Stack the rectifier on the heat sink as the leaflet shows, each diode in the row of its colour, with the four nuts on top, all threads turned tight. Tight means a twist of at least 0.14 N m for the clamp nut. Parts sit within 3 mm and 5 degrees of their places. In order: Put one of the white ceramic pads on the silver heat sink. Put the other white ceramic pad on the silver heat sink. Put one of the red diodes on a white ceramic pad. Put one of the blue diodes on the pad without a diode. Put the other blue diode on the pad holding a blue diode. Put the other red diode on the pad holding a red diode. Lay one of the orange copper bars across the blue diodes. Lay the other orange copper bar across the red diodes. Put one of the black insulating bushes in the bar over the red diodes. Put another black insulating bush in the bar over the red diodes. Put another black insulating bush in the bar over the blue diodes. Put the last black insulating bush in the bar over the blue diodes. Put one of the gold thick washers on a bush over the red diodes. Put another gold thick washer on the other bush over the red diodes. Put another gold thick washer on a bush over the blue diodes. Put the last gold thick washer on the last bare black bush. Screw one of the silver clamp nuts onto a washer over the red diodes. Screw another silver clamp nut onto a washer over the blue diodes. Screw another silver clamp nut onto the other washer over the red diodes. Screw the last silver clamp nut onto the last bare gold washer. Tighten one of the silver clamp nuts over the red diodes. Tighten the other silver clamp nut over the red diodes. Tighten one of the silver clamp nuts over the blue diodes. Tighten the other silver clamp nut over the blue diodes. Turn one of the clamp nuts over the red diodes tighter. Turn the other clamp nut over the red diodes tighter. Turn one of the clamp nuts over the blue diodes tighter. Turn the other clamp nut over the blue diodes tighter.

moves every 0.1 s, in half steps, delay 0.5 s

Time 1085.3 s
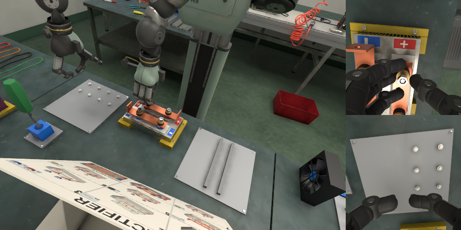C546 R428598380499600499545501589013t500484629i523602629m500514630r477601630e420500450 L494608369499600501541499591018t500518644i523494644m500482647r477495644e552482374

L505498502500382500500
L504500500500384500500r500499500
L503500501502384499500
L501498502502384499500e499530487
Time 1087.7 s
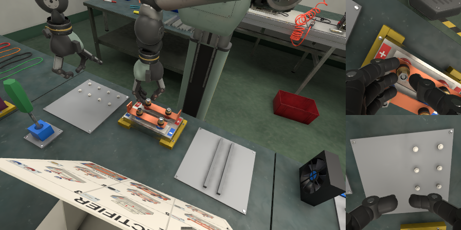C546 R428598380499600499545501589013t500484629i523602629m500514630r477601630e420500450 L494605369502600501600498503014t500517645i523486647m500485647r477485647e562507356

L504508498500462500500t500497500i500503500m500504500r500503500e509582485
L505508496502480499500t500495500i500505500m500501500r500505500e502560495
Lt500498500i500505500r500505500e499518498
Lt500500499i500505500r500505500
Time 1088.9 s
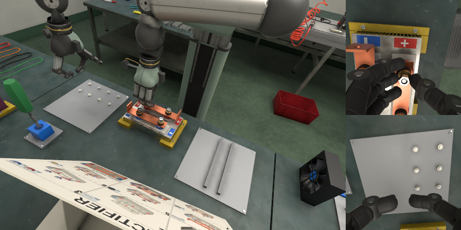C546 R428598380499600499545501589013t500484629i523602629m500514630r477601630e420500450 L494608368500600502545498589014t500517645i523493647m500486647r477493647e564523352

L501498502500592500500i500501500m500508497r500501500
L501498502500612500500i500501500m500509497r500501500e488462512
L501496502501616502500
L501496502501616502500
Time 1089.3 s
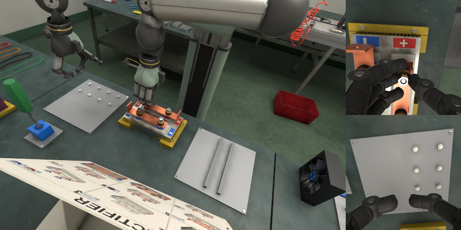C546 R428598380499600499545501589013t500484629i523602629m500514630r477601630e420500450 L494608369500600502546498589010t500515644i523496645m500487647r477495645e564523352

L499498503500618500500i500501500r500501500
L500498504500616500500e483466516
L500496504500618500500t500492497
L500498504500618500500
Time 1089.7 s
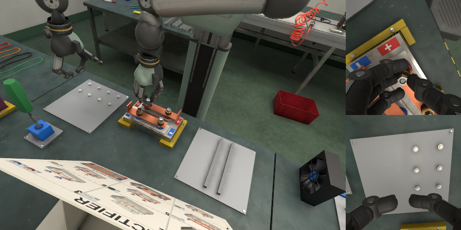C546 R428598380499600499545501589013t500484629i523602629m500514630r477601630e420500450 L495608369501600501588498548009t500513644i523497644m500486647r477496644e563514354

L501498506501618502500t500491496
L502496506501620502500e492466517
L502496506500620500500
L502498506498616501500
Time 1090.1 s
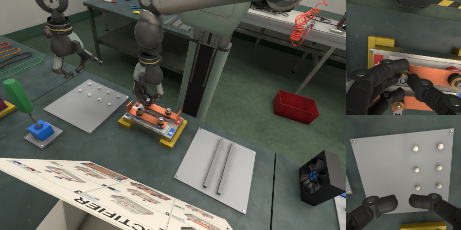C546 R428598380499600499545501589013t500484629i523602629m500514630r477601630e420500450 L495608369502600500588498452009t500514644i523498644m500487647r477497644e561507356

L502498506500618500500e491468519
L502496506500618500500
L502496506500620500500
L504498505500620500500e491468524
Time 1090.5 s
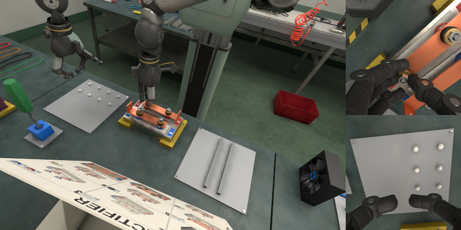C546 R428598380499600499545501589013t500484629i523602629m500514630r477601630e420500450 L495608369502600499518499402009t500514645i523498644m500487647r477497644e559500359

L503498503501618502500m500506498
L504498500499616503500
L504498500498616501500
L502498499498614501500t500492497m500508497
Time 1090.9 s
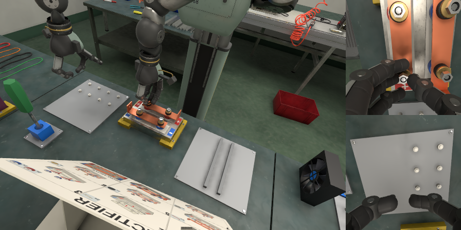C546 R428598380499600499545501589013t500484629i523602629m500514630r477601630e419500450 L494608369500600498435499424008t500514645i523498644m500488646r477497644e557493363

L502498499500612500500e491490515
L502498499500612500500e495498504
L502498499499610503500e500504496
L500498500499612503500e501508493
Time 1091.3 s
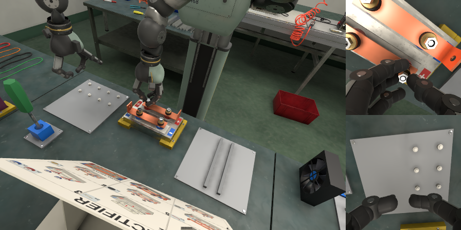C546 R428598380499600499545501589013t500484629i523602629m500514630r477601630e420500450 L495608369499600499400499493009t500513644i523498644m500487647r477497644e555486368

L500498500500610500500e498508496
L498498501500610500500t500497499m500504499e493504503
L496498502499614503500t500501500m500500501
L496498502499588503500i500499500m500499500r500499500
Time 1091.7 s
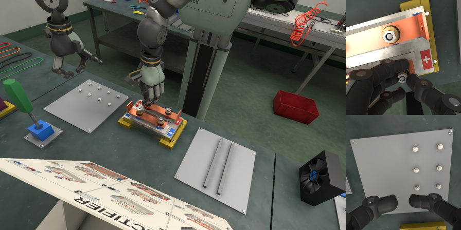C546 R428598380499600499545501589013t500484629i523602629m500514630r477601630e420500450 L495608369499600500437499578009t500513644i523498644m500486647r477497644e554483372

L501498502500538500500
Lt500500499i500498500m500499499r500498500
Lt500501499i500497500m500499499r500497500
Lt500503500i500497500m500498500r500497500
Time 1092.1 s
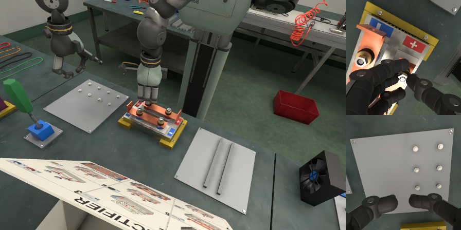C546 R428598380499600499545501589013t500484629i523602629m500514630r477601630e420500449 L495608369499600501517499599009t500513644i523498644m500486647r477497644e554483372

Lm500498500
L503498501500488500500m500499500e504510489
L503492501500446500500i500495501m500501500r500495501e518524466
L503488501500404500500t500500501i500492502m500502500r500493502
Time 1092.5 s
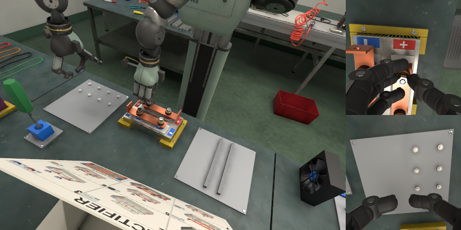C546 R428598380499600499545501589013t500484629i523602629m500514630r477601630e420500450 L494608369500600502544499590013t500515644i523497644m500484647r477496644e552481375

L504488500500386500500i500492502r500493502
L505490502500382500500
L505492502500380500500i500497501r500497501
L503496503500382500500
